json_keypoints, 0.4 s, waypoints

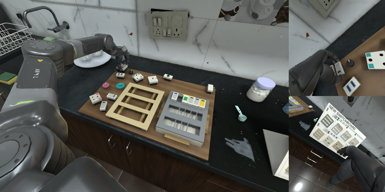R 308 -463 225, 0 0 -100, 97 24 0, 96, tips 15 -12 123, 21 106 124, 4 106 125, -13 107 122, -28 104 102. L 561 607 56, 0 0 -100, -98 -19 0, 43, tips 15 -17 124, 24 -75 125, 7 -75 125, -10 -40 62, -21 -40 56. Base. Head 38 44. Camera 70 51 540, 54 44 -72, 61 -79 -2
{"right": {"points": [307.6, -463.4, 345.3, 251.4, -477.2, 225.3, 364.0, -449.3, 225.4], "thumb": [15.0, -12.1, 123.1], "index": [21.1, 105.7, 124.2], "middle": [4.0, 106.4, 125.3], "ring": [-12.5, 106.7, 121.6], "little": [-28.2, 104.4, 102.2]}, "left": {"points": [561.2, 606.8, 175.7, 530.5, 600.9, 55.7, 591.9, 612.8, 55.7], "thumb": [15.3, -17.5, 124.2], "index": [24.2, -74.8, 125.3], "middle": [6.7, -75.2, 124.8], "ring": [-9.5, -39.9, 61.7], "little": [-20.8, -40.0, 55.9]}, "base": [0.0, 0.0, 0.000], "head": [0.662, 0.775]}

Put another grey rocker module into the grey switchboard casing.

{"right": {"points": [307.2, -463.8, 345.4, 251.0, -477.5, 225.3, 363.6, -449.6, 225.5], "thumb": [14.9, -12.0, 123.1], "index": [21.1, 105.6, 124.3], "middle": [3.9, 106.3, 125.3], "ring": [-12.6, 106.7, 121.6], "little": [-28.2, 104.3, 102.2]}, "left": {"points": [556.4, 558.7, 230.6, 532.6, 562.6, 110.7, 579.6, 554.3, 110.6], "thumb": [17.1, -39.6, 119.4], "index": [22.6, -62.4, 123.2], "middle": [5.9, -63.4, 121.8], "ring": [-9.5, -40.7, 57.4], "little": [-20.9, -40.3, 53.5]}, "base": [0.1, -0.1, 0.000], "head": [0.661, 0.775]}
